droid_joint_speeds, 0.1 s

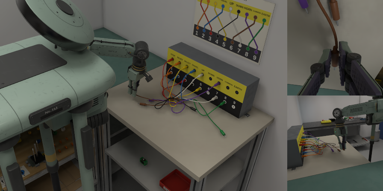R joints -82 109 86 121 -102 -90 -139, 605 173 63, -2 17 -99, -99 -17 0, 12. Torso joints 618. Base. Camera -312 -832 997, 57 58 -58, 73 -68 3

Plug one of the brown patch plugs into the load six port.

[-0.20, -0.05, -0.32, 0.74, -0.06, -0.07, 0.09, 1.00, -0.003, 0.000, 0.000, 0.00]
